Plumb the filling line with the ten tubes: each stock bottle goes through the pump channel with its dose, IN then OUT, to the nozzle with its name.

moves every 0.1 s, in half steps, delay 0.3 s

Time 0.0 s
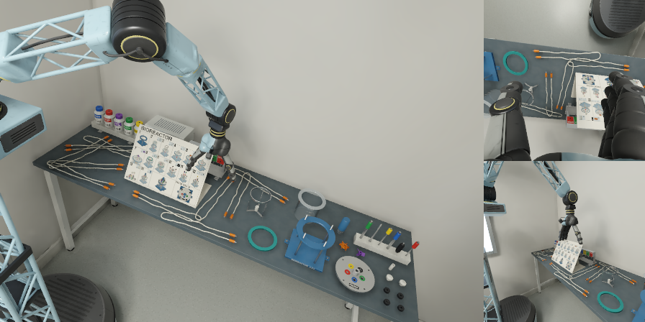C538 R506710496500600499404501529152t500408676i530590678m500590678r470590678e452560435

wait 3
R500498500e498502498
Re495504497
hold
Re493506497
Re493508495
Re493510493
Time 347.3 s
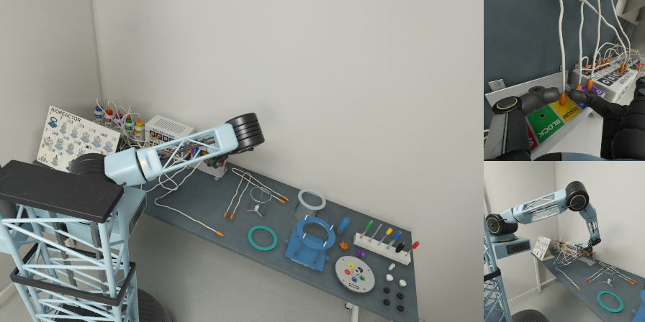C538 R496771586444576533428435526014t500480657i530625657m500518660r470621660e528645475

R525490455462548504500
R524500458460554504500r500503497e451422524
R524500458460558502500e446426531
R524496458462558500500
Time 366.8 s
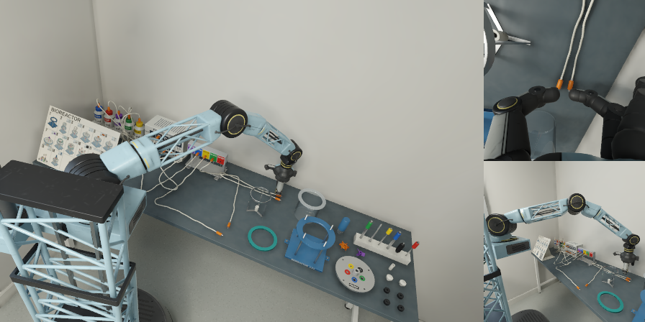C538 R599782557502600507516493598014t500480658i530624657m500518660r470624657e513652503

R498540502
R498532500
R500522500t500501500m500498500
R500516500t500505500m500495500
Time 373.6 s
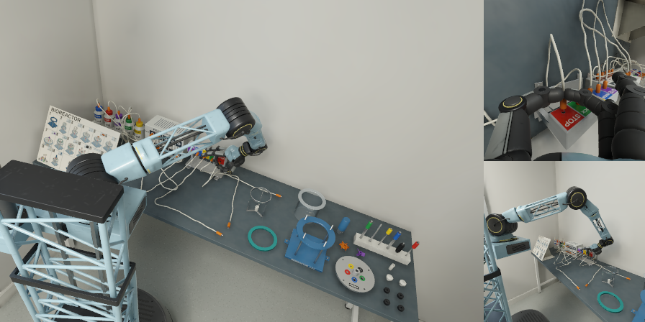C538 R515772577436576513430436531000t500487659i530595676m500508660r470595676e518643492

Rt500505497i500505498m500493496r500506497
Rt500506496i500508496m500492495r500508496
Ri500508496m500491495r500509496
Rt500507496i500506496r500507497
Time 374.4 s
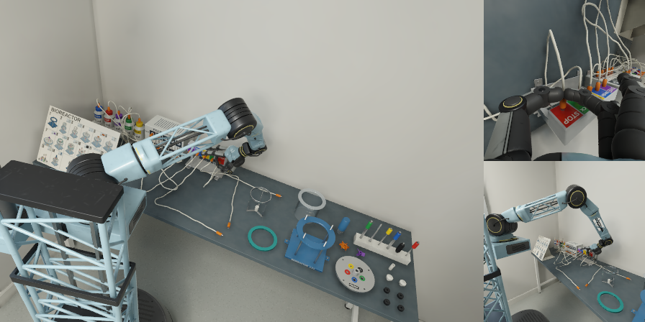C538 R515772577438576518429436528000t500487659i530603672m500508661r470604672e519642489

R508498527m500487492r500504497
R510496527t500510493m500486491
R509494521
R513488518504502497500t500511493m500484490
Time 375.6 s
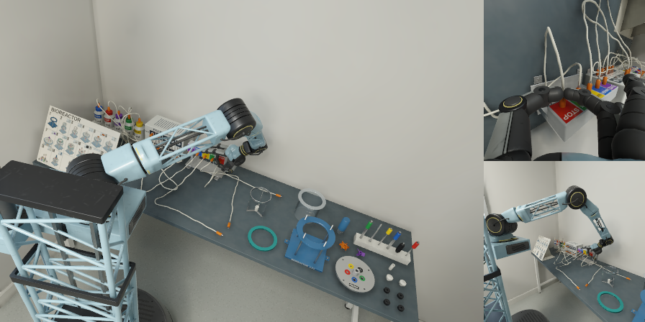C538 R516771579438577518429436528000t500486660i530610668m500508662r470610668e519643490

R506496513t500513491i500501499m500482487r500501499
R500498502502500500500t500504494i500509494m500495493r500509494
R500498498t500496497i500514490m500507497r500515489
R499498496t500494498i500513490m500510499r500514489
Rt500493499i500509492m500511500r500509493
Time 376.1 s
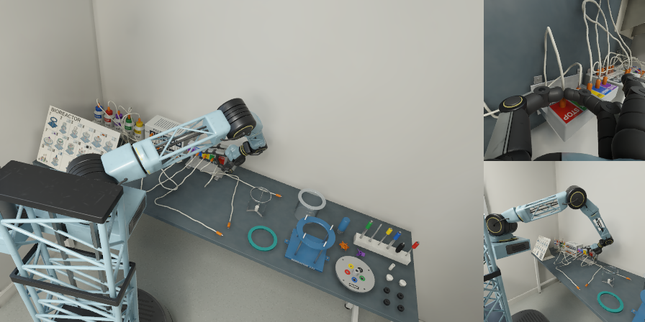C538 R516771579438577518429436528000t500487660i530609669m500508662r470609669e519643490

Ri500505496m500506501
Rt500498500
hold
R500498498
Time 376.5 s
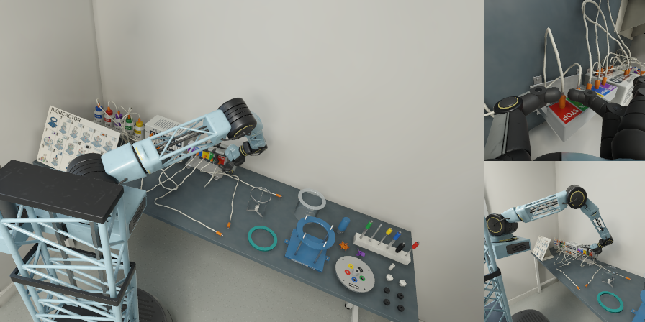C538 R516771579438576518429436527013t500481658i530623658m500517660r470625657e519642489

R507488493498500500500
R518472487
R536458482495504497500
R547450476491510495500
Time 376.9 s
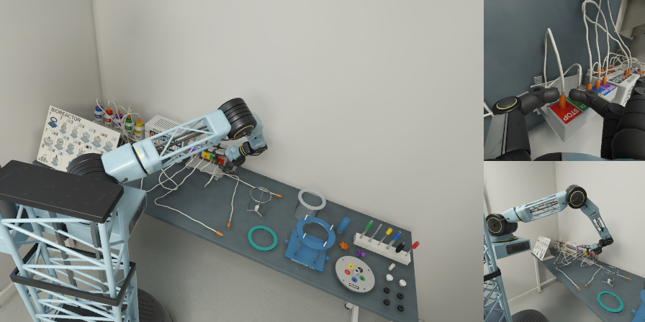C538 R516771578438576518429436528015t500480658i530625657m500518660r470625657e519642489

R565464477482522491500
R586486482471536482500
R599508488466546477500e467476536
R602518490468552475500e468486540
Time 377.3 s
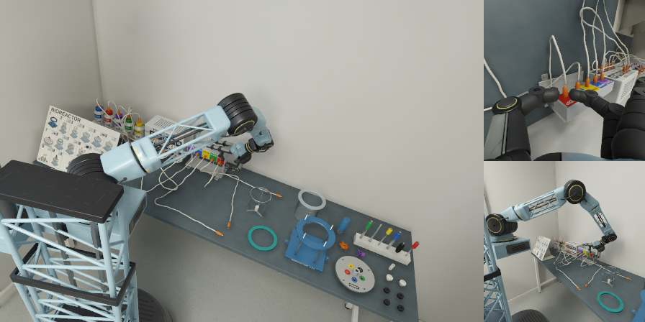C538 R524762574441579518429439535015t500480658i530625657m500518660r470625657e519636486

R603520487470554475500e472494537
R605514487473556474500e472494537
R603512487477558471500
R603510487481558471500
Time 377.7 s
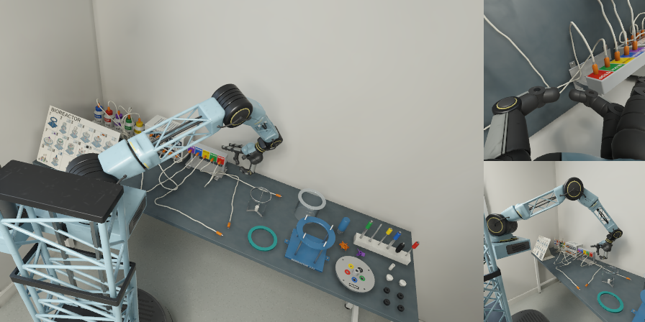C538 R543763571457589516437458566015t500480658i530625657m500518660r470625657e514631491

R605514487483558470500
R605520485487558470500
R601524488491560469500
R601526488495560470500
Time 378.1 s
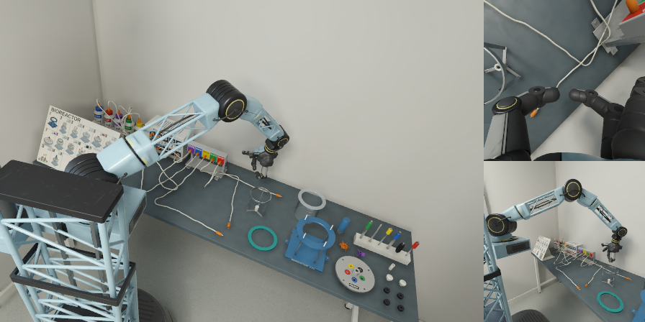C538 R569766568484598512471483594015t500480658i530625657m500518660r470625657e508631498

R589530490499552472500
R571540490500540476500
R550542494501528482500r500499500
R532542499502518488500r500503497
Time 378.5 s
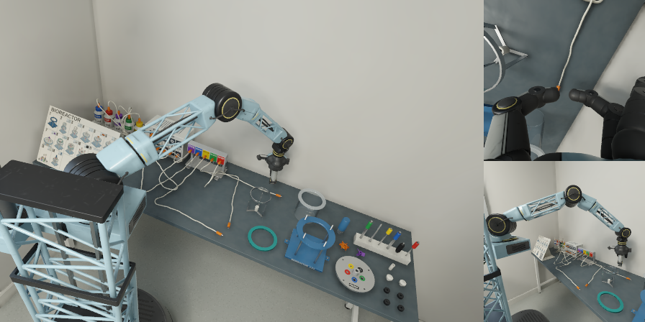C538 R591771565508599508512491599015t500480658i530625657m500518660r470624658e505637506

R518530501501510494500r500502498
R504516501i500502498r500505495
Ri500502498r500505495
Ri500502498r500506495
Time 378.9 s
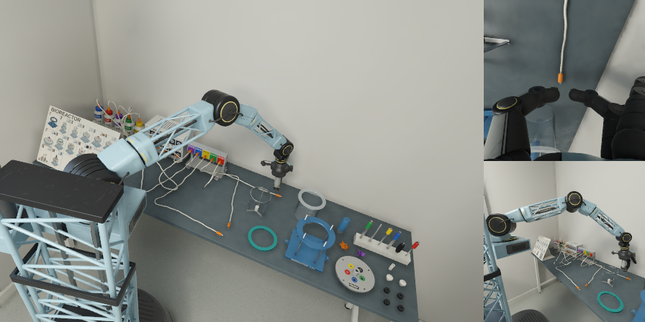C538 R601779563520598507529487595015t500480658i530624658m500518660r470621660e505646510

Rt500499500i500505495m500501500r500504497
R495500493498496500500t500497500i500503497m500503500
R490498477498492500500r500508493
R492500475498482500500r500505495
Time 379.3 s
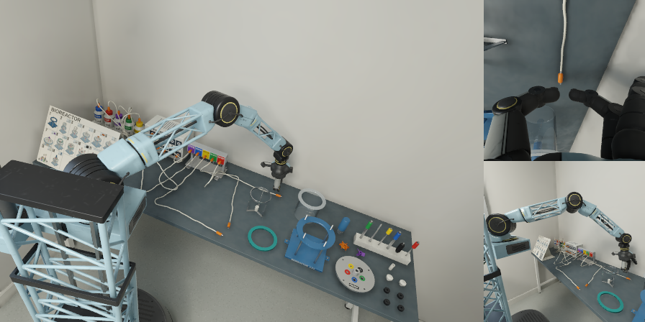C538 R601780563521598508529486595015t500480658i530623659m500518660r470621660e505647511

R495504485496472501500r500501499
R497508496494466501500t500499500m500501500r500498502
R496508503496466501500
R499506504496466501500
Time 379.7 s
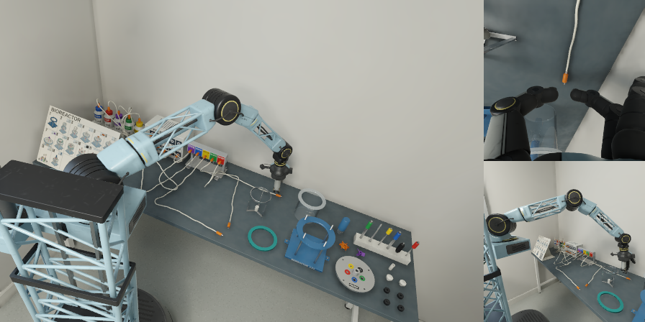C538 R600780559520598508520487597020t500477658i530623658m500521660r470627654e505643509

R501506508496464501500r500499501
R502508512496466501500
R504506512498468500500
R502504512498472500500
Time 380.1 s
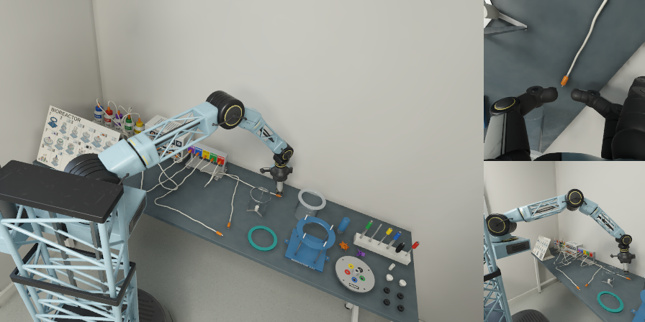C538 R600781560518598510494491599021t500477658i530623658m500521660r470625656e509644505

R504504510498476500500
R501504506500484500500
hold
hold
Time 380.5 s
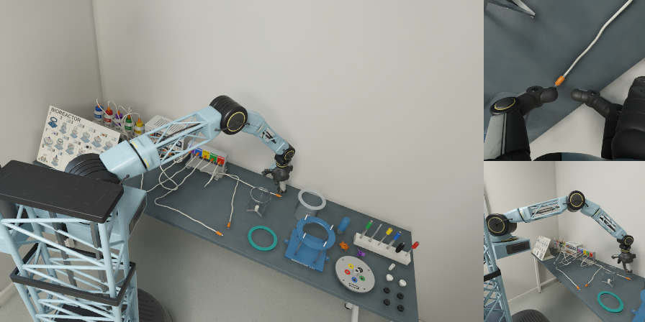C538 R600783562515598511472494596022t500477658i530623658m500521660r470625657e512647502

hold
R500522500500502500500
R500546502500504502500
R498558502
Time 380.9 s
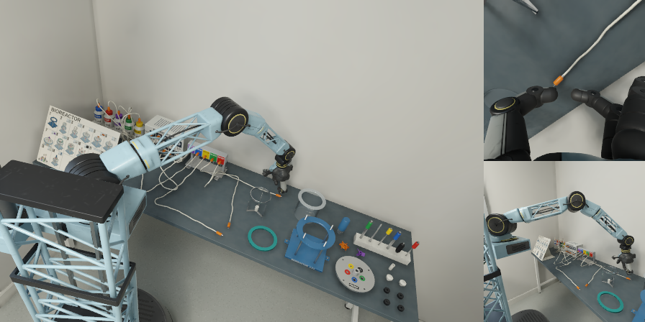C538 R600783563515598512467494594022t500477658i530623658m500521660r470625657e513648501

R500552502
R500542500
R500534500t500502500i500502498m500498500
R500522500t500505500m500495500
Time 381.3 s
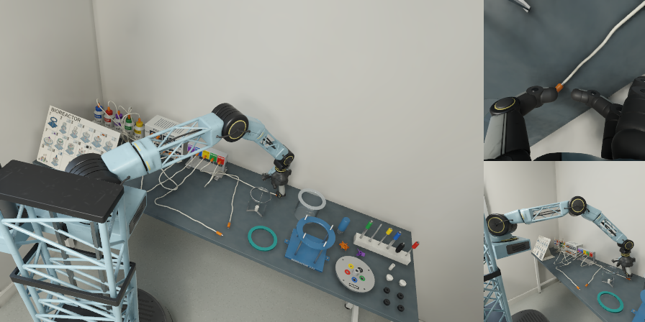C538 R600792563514598511469493595022t500477658i530623658m500521660r470625657e514655502

R498512498
R500504500i500502498m500495500
Rt500503501m500495500
Rm500495500
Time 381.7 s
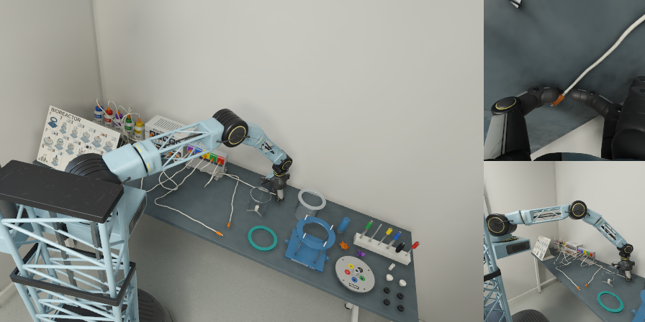C538 R601799563514598512469493595016t500479657i530622659m500519660r470625657e515661503

R498504500t500502501m500495500
Rt500503501m500495500
R498506502t500504501m500495500
Rm500495500
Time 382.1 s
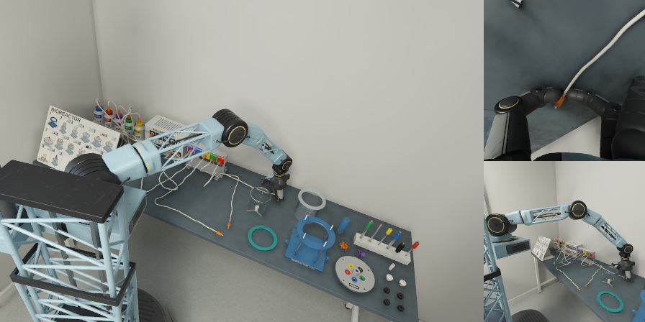C538 R601799563514598512469493595008t500482658i530622660m500514660r470625657e515661503

Rt500504500m500494499
Rt500499500m500498499
Rt500502499i500502498m500494497r500497502
Rt500503498i500499500r500495504
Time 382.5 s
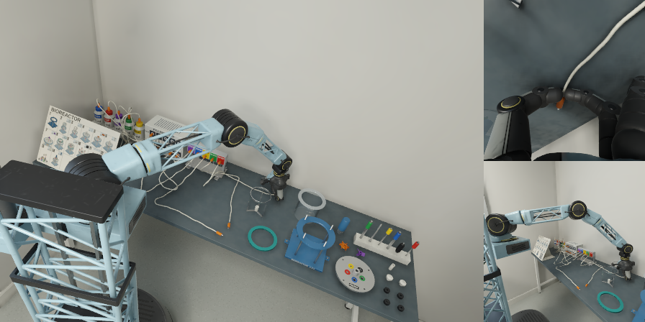C538 R601799563514598511469493595001t500486658i530622660m500509661r470625657e515661503

Rt500503499i500498501m500494497r500493506
R500502500i500499501r500494505
R500490500i500502498e494490503
R500472500500502500500i500504497r500498501
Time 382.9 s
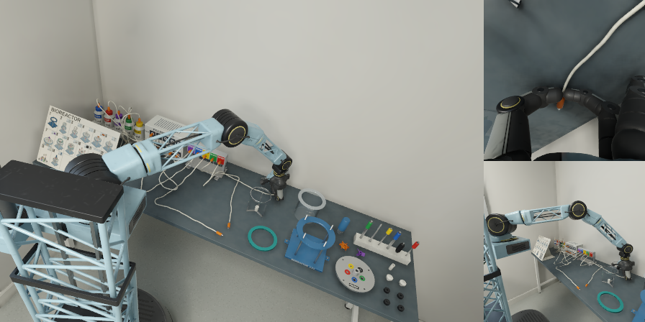C538 R601799564514598512469493595000t500485657i530619662m500509660r470621660e515662503

R498452502
R498444500
R500462500
Rr500499501
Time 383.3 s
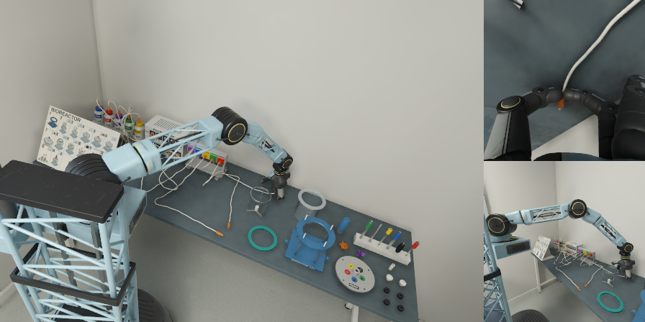C538 R601795564514598512470493595000t500485657i530617664m500508661r470616664e514659503

R500500500
hold
Ri500499500
hold
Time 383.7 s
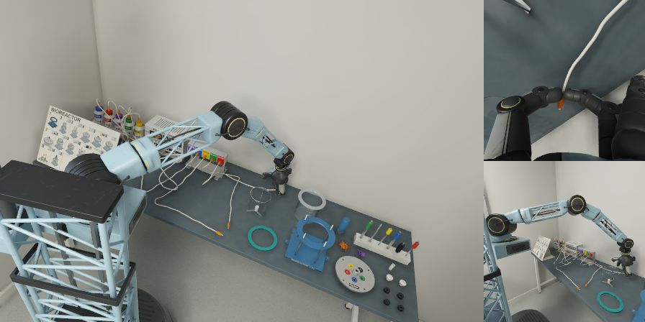C538 R600789564514598511470493595000t500486657i530620662m500508661r470616664e513653503

R494490501498498500500
R486472498
R473448498496496503500
R463434496495496505500
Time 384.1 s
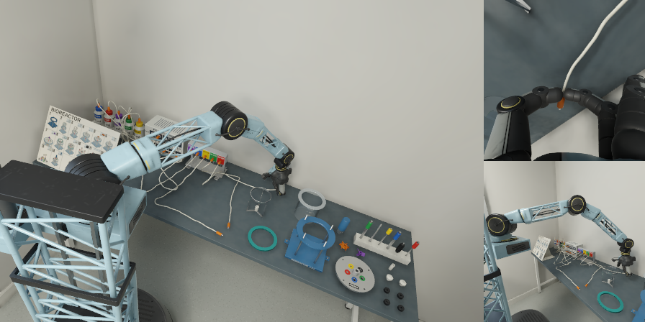C538 R600789563514598511470493595000t500486657i530615665m500508661r470615664e513653503

R447426496491494506500
R428426493487490506500i500506495
R410436492485488508500
R397454488484488511500i500507495r500501499
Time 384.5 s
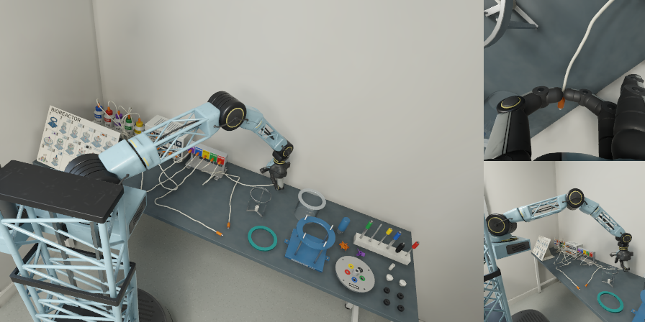C538 R594778563512599509467496594000t500486657i530613667m500508661r470615664e510643503

R391464487482486511500
R390464483482486513500r500502499
R394466473484486513500e449444508
R398478456484486513500
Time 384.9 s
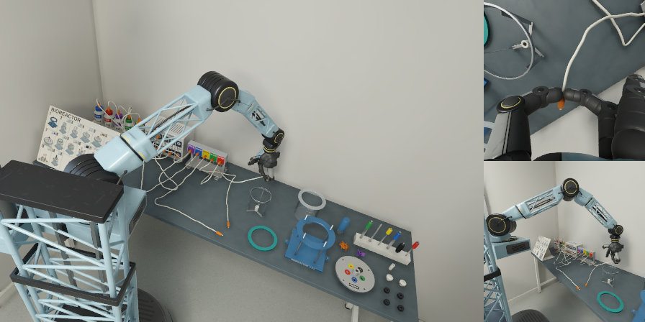C538 R574766561506600500459503591000t500486657i530617664m500508661r470615664e500627505

R400490443486486512500
R401498439486486514500
R403498437488486514500r500500499
R401500437490484514500
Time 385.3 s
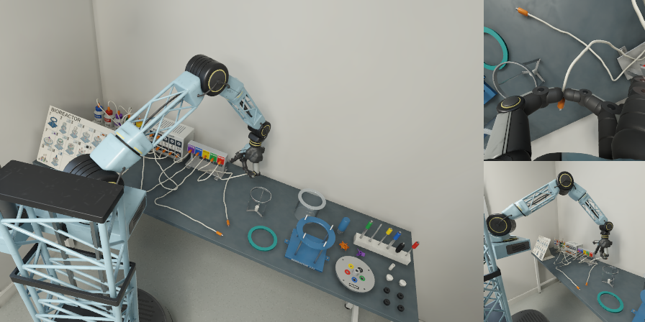C538 R552760554499599489449509585000t500486657i530620661m500508661r470618663e489614506

R401502437492484513500
R403504437494486513500
R400504447494486511500r500501500
R395504464496486511500
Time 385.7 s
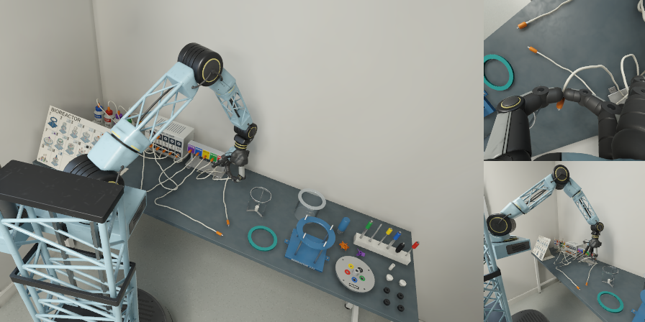C538 R531760540492598482439510578000t500486657i530620661m500508661r470617663e483604503

R389504488498486512500
R388504512502486512500
R389504528504486510500
R388504534506486509500e464492516
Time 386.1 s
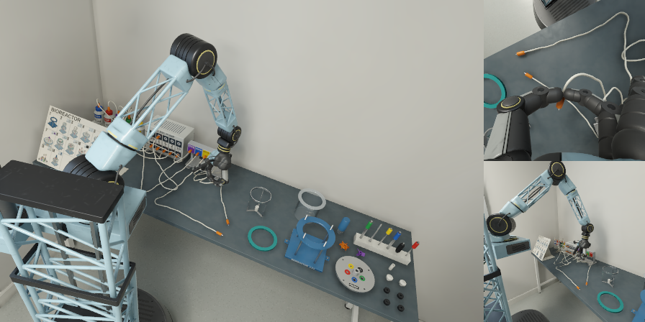C538 R509761531487597478430507571000t500486658i530620661m500508661r470619662e478597500

R388504534506486509500r500499501
R390504532508488509500i500499501r500498501
R392502532511488508500
R389502530513486506500
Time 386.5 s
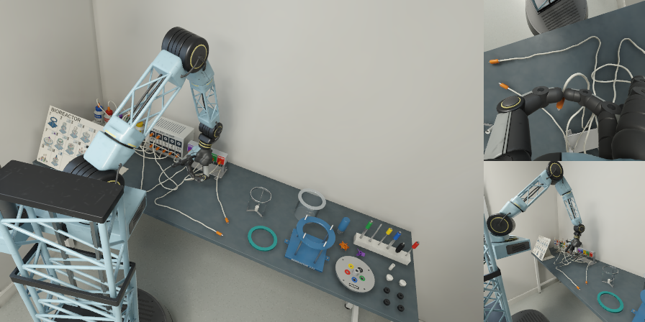C538 R485762537483596479423500564000t500486657i530620661m500508661r470618663e471594502

R390502532513486506500
R390504534515488506500i500500499
R400504543517488505500
R412504559519486505500i500501499
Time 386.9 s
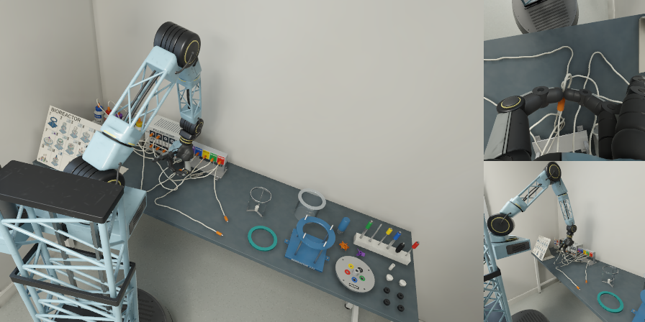C538 R461763544481597485417492555000t500486657i530619662m500508661r470616664e464592505

R434504580521486503500r500501500
R461504599521488503500t500503499m500494497
R477502609521488503500m500495497
R482498612523488502500e502526526
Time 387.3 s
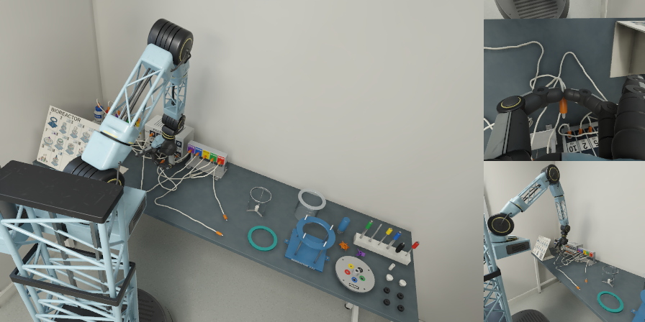C538 R441764555479598495412484545000t500486658i530615665m500508660r470616664e458592508

R486496587518490501500i500504497r500501499e499518518
R493496542r500502498e503508508
R502498510504500499500
Rr500499500
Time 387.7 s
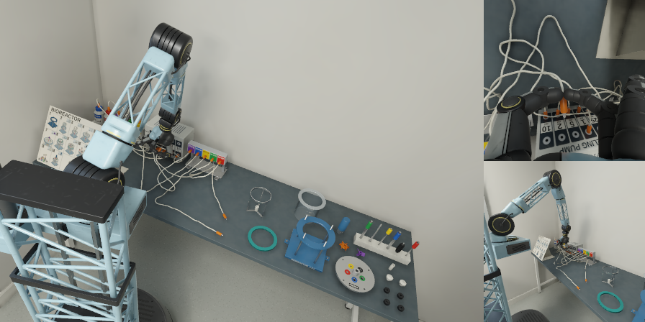C538 R435763578478597507409477534000t500486658i530617664m500508661r470617663e457597513

Rr500498501
R498500512504498499500r500498502
R493500554512494500500i500499501r500498501
R486504591518492499500
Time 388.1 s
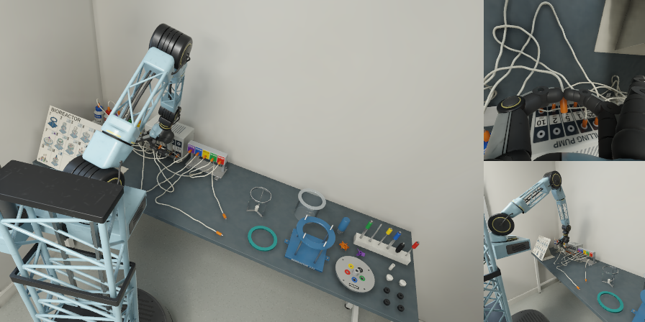C538 R435763581478597509408477532000t500486658i530620661m500508661r470618663e457598515

R487520595516494499500r500498501
R494530578512496498500
R503532556508498499500r500501500
R504526540i500500499
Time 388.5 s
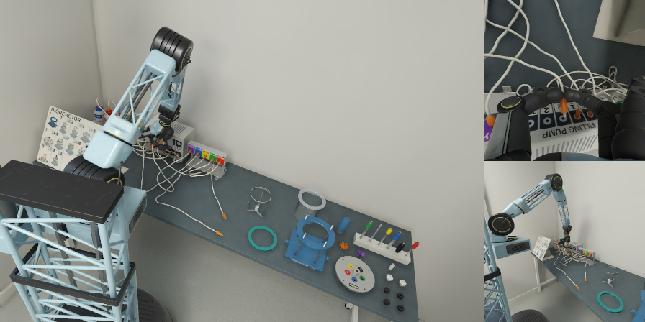C538 R433764594478596517407475526000t500486658i530620662m500508661r470615664e458601517

R503514520i500501499m500494497r500501499
hold
Ri500503498r500500501
hold
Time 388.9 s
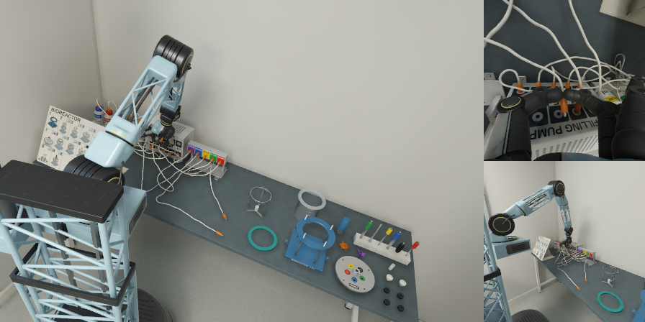C538 R433770606479596520406474524000t500486658i530618663m500508661r470616664e458610524

Rr500499501
R502500502494500503500
R502496502487498504500i500499501
R504496501481500507500r500498501
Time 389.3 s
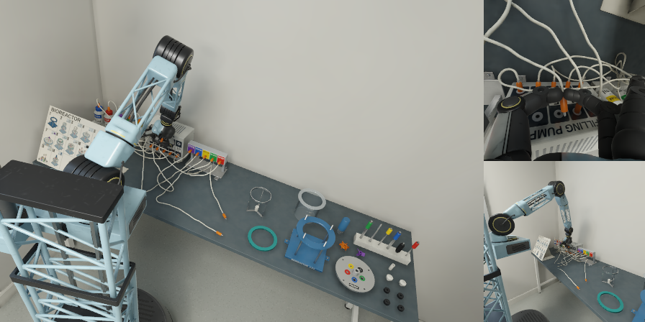C538 R433770606479596521406474524000t500486658i530619662m500508661r470616664e458611524

R504494501479500507500i500498502r500497502
R506494501479500507500r500496502
R504494501479500507500i500498501r500497502
R504496501479500507500i500499501r500497502
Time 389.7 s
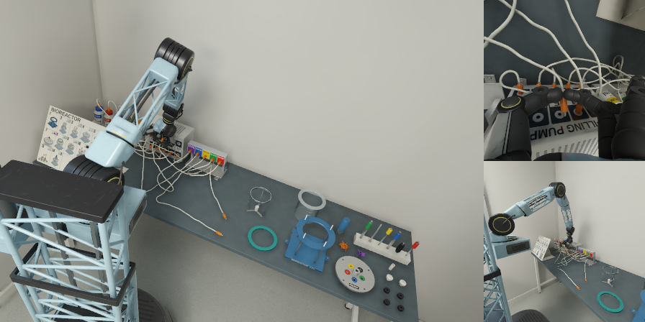C538 R433770606476596513407473526000t500486658i530619662m500508661r470615665e459613526

R504496501479500506500i500498502r500498502
R504496501477500506500i500496503r500498502e491534522
R504496501477500508500i500498501r500498501
R504496501481500507500
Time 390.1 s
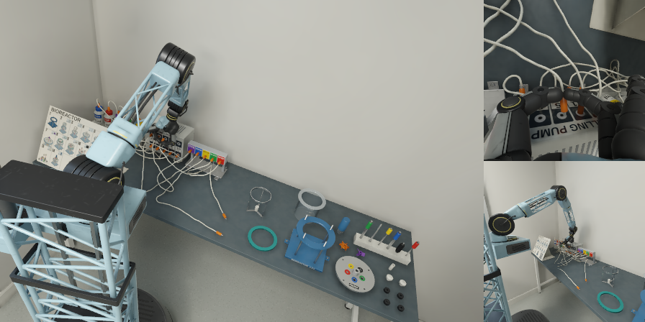C538 R435768605470595496409473530000t500486658i530617664m500508661r470610668e460618529

R504498501483500505500i500499501
R501504504488500504500t500504498i500496503
R499512508i500496503
R500514510i500500499
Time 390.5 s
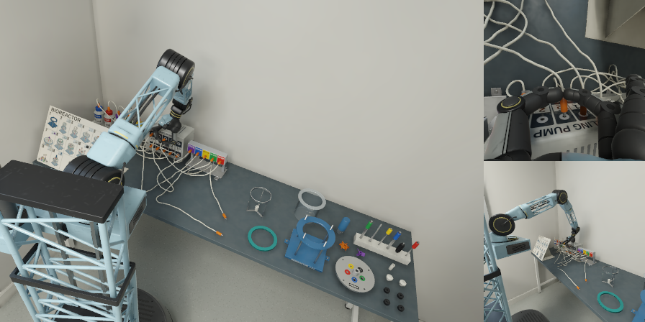C538 R435767605466592482410473535000t500486658i530614666m500508661r470608669e459625532

R500514512i500501499
R499518516i500500499r500501500
R499520518i500499501r500501500
R497512519497502494500i500499500r500502499
